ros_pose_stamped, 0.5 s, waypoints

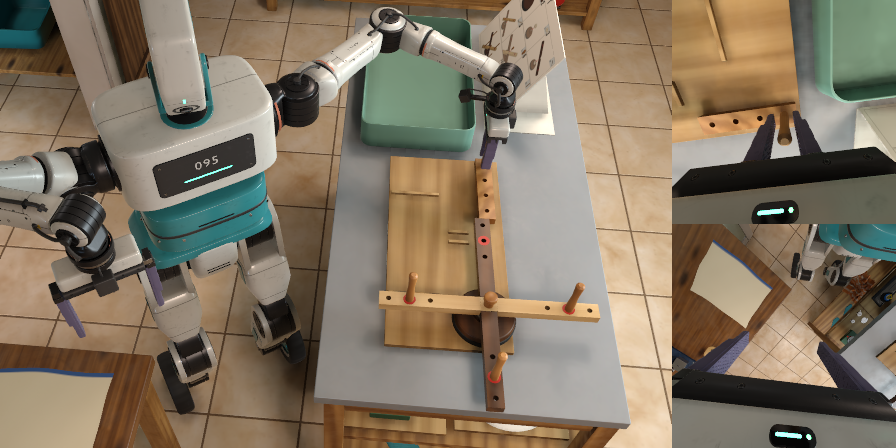R 364 -248 1164, 0 0 -100, 0 100 0, 128. L 169 706 911, 0 0 -100, -86 52 0, 33. Base. Camera 1088 -214 2225, -54 29 -79, 46 89 1
right_pose: {position: {x: 0.3638, y: -0.2482, z: 1.1643}, orientation: {x: 0.001, y: 1.000, z: 0.000, w: 0.000}}
right_gripper: {position: 0.1280}
left_pose: {position: {x: 0.1685, y: 0.7059, z: 0.9110}, orientation: {x: 0.491, y: -0.871, z: 0.000, w: 0.001}}
left_gripper: {position: 0.0334}
base: {forward: 0.0000, left: 0.0000, turn_left: 0.000}

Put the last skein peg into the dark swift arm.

right_pose: {position: {x: 0.3638, y: -0.2484, z: 1.1642}, orientation: {x: 0.001, y: 1.000, z: 0.000, w: 0.000}}
left_pose: {position: {x: 0.1685, y: 0.7062, z: 0.9010}, orientation: {x: 0.491, y: -0.871, z: -0.001, w: -0.001}}
left_gripper: {position: 0.0004}
base: {forward: -0.0001, left: -0.0001, turn_left: 0.000}
